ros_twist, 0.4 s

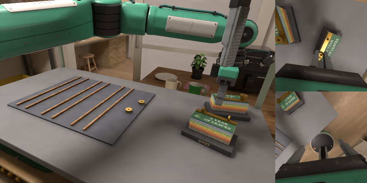R 497 -60 334, 0 0 -100, 0 -100 0, 110. L 754 139 136, -1 0 -100, -84 -54 1, 15. Base. Camera 269 -131 387, 48 76 -43, 86 -51 4

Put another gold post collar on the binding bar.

right_twist: {linear: {x: 0.000, y: -0.002, z: 0.000}, angular: {x: 0.00, y: 0.00, z: 0.00}}
right_gripper: {position: 0.110}
left_twist: {linear: {x: 0.028, y: -0.121, z: -0.032}, angular: {x: 0.00, y: 0.00, z: 0.07}}
left_gripper: {position: 0.007}
cmd_vel: {linear: {x: 0.000, y: 0.000}, angular: {z: 0.000}}
